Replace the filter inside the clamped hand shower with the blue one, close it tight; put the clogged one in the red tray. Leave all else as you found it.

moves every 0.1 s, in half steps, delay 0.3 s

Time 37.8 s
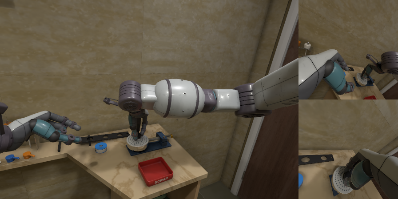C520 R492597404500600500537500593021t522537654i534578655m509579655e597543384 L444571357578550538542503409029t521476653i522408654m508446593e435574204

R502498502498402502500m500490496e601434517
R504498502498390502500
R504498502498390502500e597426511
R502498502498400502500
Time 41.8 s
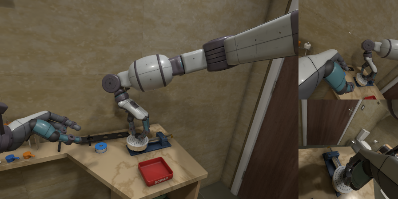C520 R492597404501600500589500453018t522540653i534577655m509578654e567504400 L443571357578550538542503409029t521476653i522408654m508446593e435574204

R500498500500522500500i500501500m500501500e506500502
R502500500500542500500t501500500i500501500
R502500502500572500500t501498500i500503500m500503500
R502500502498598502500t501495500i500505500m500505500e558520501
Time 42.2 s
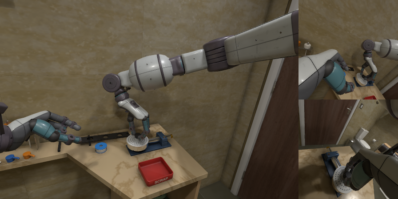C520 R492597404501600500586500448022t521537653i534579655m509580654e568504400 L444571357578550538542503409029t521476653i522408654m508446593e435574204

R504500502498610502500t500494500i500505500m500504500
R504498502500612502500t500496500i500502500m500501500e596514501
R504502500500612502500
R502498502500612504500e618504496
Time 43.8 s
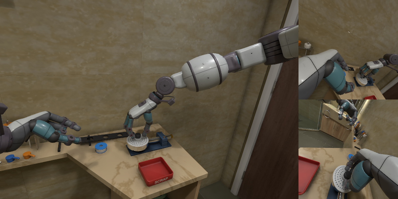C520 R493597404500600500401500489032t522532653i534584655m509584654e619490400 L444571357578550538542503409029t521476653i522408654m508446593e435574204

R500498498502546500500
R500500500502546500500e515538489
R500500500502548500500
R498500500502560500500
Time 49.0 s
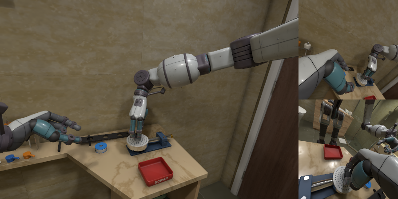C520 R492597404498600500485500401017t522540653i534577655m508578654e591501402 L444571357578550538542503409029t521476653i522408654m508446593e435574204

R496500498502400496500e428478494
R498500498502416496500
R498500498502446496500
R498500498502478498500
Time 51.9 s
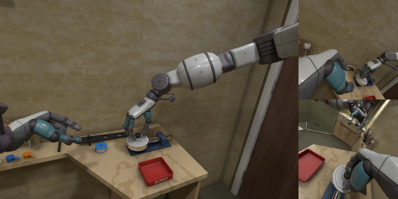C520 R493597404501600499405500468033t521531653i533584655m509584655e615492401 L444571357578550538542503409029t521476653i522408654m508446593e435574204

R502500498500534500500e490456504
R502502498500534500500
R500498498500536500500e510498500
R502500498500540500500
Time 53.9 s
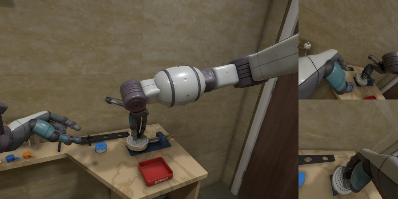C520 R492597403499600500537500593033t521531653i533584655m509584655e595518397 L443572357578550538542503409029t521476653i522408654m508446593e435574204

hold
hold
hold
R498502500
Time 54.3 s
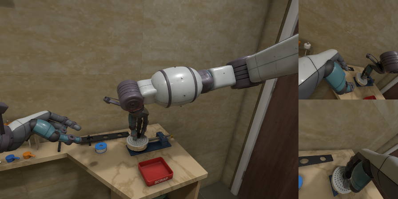C520 R492597403500600500540500592033t521531653i533584655m509584655e592519397 L444571357578550538542503409029t521476653i522408654m508446593e435574204

hold
hold
hold
R502498500500498500500t500502501i500496500m500496500
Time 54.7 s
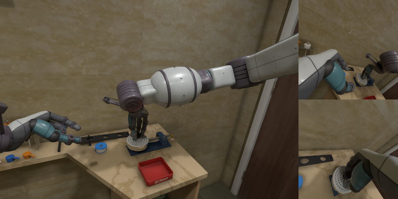C520 R492597403500600500540500592033t521531653i533584655m509584655e591519397 L444571357578550538542503409029t521476653i522408654m508446593e435574204

R502498500500496500500t500505501i500494500m500495500
R500498500500496500500t500509501i500494500m500494500
R500500500500496500500t500506500i500494500m500494500
R500500500500496500500t500506500i500499500m500499500
R500500500500492500500t501508497i500495498m499496498
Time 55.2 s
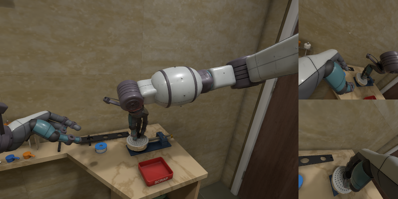C520 R492597403500600500538500592026t521534654i533580655m509581655e592519397 L444571357578550538542503409029t521476653i522408654m508446593e435574204

R500500500500474500500t502517494i499491497m499492496
R502500500500450500500t502523492i498487496m499488495e542470508
R502498500500422500500t502523492
R502498502498402500500e592446505
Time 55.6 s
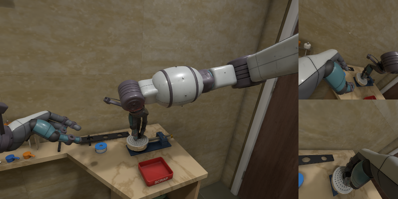C520 R492597403500600500533500594020t522538654i534578655m509579655e594518397 L443571357578550538542503409029t521476653i522408654m508446593e435574204

R504498502498392502500
R504496502498390502500e594440495
R504498502498398502500
R502498502498406502500e550442498
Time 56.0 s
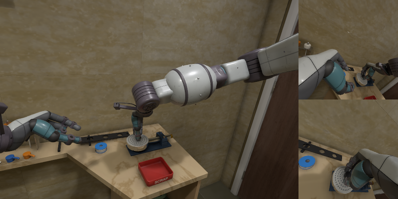C520 R492597403501600500483500599018t522539653i534577655m509577654e606510399 L443571357578550538542503409029t521476653i522408654m508446593e435574204

R502498502498418502500
R502498502498436502500
R500498502496448502500t499522493i498488496e491446512
R500498502496450502500
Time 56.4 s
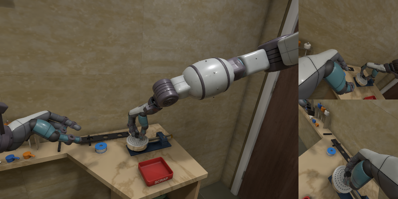C520 R493597403501600501415500553017t523540653i534577655m509578654e621496398 L444571357578550538542503409029t521476653i522408654m508446593e435574204

R500498502498452500500
R500496502500460500500
R500498504498466500500
R500498504498468500500e482490503
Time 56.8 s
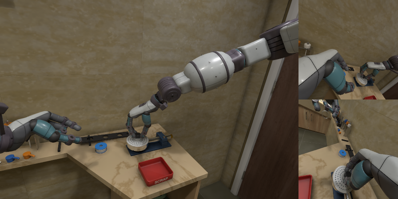C520 R493597403500600500401500515017t522540653i534577655m509578654e617484401 L444571357578550538542503409029t521476653i522408654m508446593e435574204

R498498504500468500500e506528498
R498498504500468500500e516550493
R500498504498468500500e514556493
R500498504498466500500
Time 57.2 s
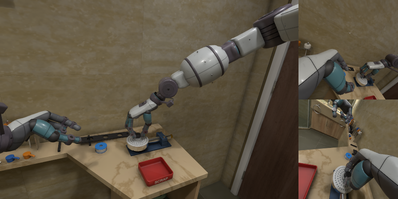C520 R493597404500600500401500489018t522539653i534577655m509578654e613481402 L443571357578550538542503409029t521476653i522408654m508446593e435574204

R498500504500452500500
R498498504500438500500
R498498504498430500500
R498500504498416498500
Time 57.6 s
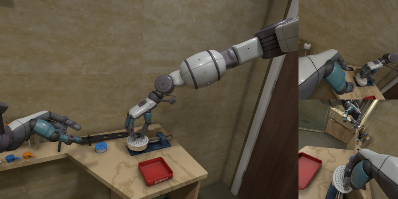C520 R493597404500600500405500468018t522540653i534577655m509578654e615489401 L444571357578550538542503409029t521476653i522408654m508446593e435574204

R496498502500400498500e402520511
R496498502500390498500
R496498500500388496500e378504506
R496498500500390496500e378496500
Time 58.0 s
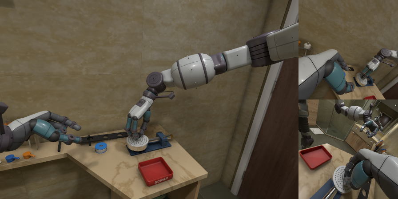C520 R493597404499600500442499419017t522540653i534578655m509579654e601499402 L444571357578550538542503409029t521476653i522408654m508446593e435574204

R496498500500390496500
R496498498502388496500e398486493
R496500498502390496500
R498498498502402496500e434476495
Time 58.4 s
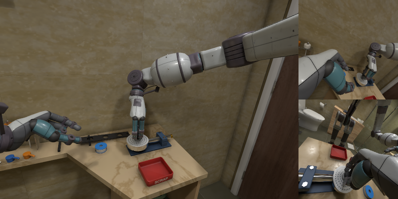C520 R492597405498600499519500402017t522540653i534578655m509579654e578499402 L443571358578550538542503409029t521476653i522408654m508446593e435574204

R498498498502422496500
R498498498502452496500
R500498498
Rt499519494m500490496
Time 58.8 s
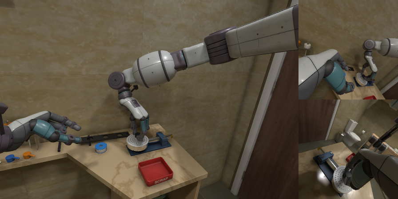C520 R492597404499600499577500436017t521540653i534577655m509578654e566496401 L443571357578550538542503409029t521476653i522408654m508446593e435574204

Rt499514496i498491497m500492497
hold
hold
hold
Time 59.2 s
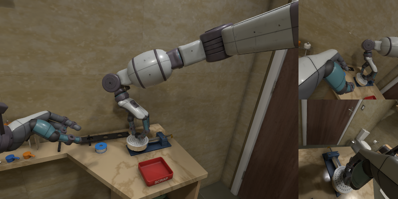C520 R492597404500600500589499454018t521540653i534577655m509578654e563495401 L444571358578550538542503409029t521476653i522408654m508446593e435574204

R500498498
hold
Rt499516495
Rt500519494i499489497m500491497
Rt500521493i498488496m500490496
Rt500512497i499494498m500494498
R500498498500502500500t500501500i499500500m500499500
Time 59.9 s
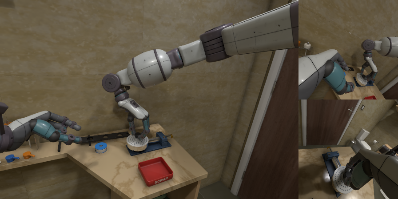C520 R492597404501600500588499453018t521539653i533577655m509578654e563495401 L444571358578550538542503409029t521476653i522408654m508446593e435574204

R500496498500504500500t500499500i500501500m500501500
R500498498500504500500
R500500498500512500500t500500499i500501500m500501500
R500500500500530500500t500499500m500501500e510504502
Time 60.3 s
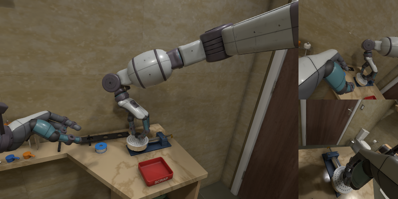C520 R492597404501600500588499452021t521537654i534578655m509579655e563495401 L444571358578550538542503409029t521476653i522408654m508446593e435574204

R500500500500554500500t500496500i499505500m500504500
R502500502500584502500t500494500i499506500m500505500e546516506
R504500502500604502500t500496500i500506499m500503500
R504498504500612502500i500502500e588514508
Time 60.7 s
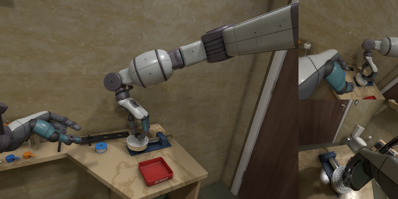C520 R492596404501600500575500434025t521535653i534581655m509581655e566496401 L443571357578550538542503409029t521476653i522408654m508446593e435574204

R504500502498612502500i501499500
R504500502498612502500e614506502
R504498502500612504500
R504498502500612504500e622488492
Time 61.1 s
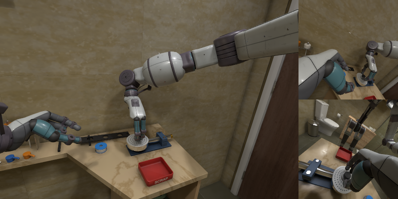C520 R492597404501600501515501401033t521531653i533586655m509584655e577499402 L444571358578550538542503409029t521476653i522408654m508446593e435574204

R504498500500604504500
R502496500500590504500e586476490
R504502498500578504500
R502500500500566504500e546464496
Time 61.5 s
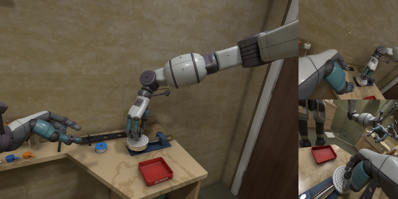C520 R492596404502600500431501428032t521531653i534584655m509584655e606497402 L444571358578550538542504409029t521476653i522408654m508446593e435574204

R500498498500550504500
R500498498502538504500e508456504
R500500498502534502500
R500498498500532502500e492456504
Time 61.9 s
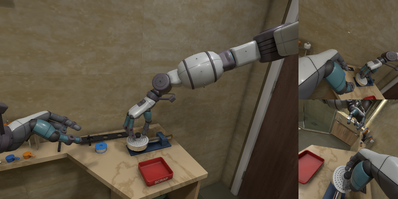C520 R493596404501600500406501466032t521531653i534584655m509584655e614492401 L444571357578550538542504409029t521476653i522408654m508446593e435574204

R500498498500532500500e486452505
R500500498500532500500
R500502496500534500500e510504498
R502500498500540500500
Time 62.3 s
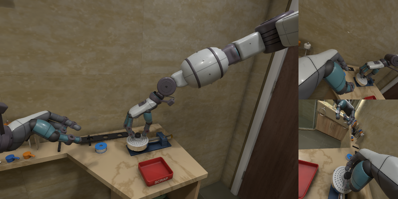C520 R493596404500600500400500491032t521531653i534584655m509584655e615483402 L443571358578550538542504409029t521476653i522408654m508446593e435574204

R500498502500544500500
R502502500500544500500
R500500500502542502500
R498500500502552500500e512548491
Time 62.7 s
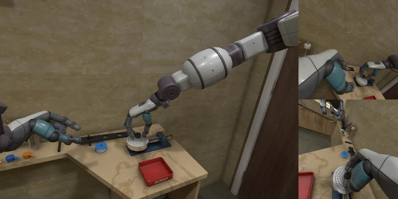C520 R493596403500600499402500522032t521531653i534584655m509584655e618486400 L444571357578550538542503409029t521476653i522408654m508446593e435574204

R498500500502570500500
R498500500502584500500e476556497
R498500498502598500500
R498502498502608500500e422556504
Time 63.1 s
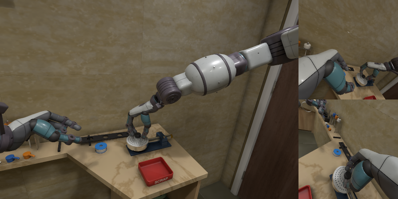C520 R493596403500600499419500559032t521531653i534584655m509584655e621497398 L444571357578550538542503409029t521476653i522408654m508446593e435574204

R498504498502612498500
R496500498502610496500e394554501
R498504496500596496500
R498502498502578496500
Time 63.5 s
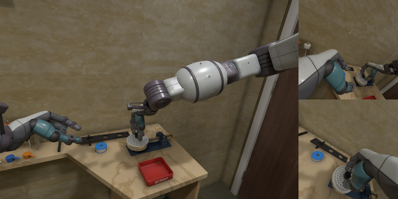C520 R492596403498600499473500596032t521531653i534584655m509584655e612506399 L444571357578550538542503409029t521476653i522408654m508446593e435574204

R502502498502548496500e448524495
R502502498500518496500
hold
hold
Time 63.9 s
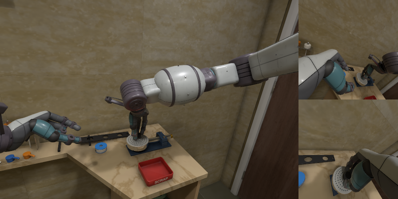C520 R492596403499600501539500592032t521531653i534584655m509584655e592518397 L443571357578550538542503409029t521476653i522408654m508446593e435574204

R500500498500500498500
hold
R500500500t501504500i500496500m500496500
R500502500500498500500t501506500i500494500m500494500
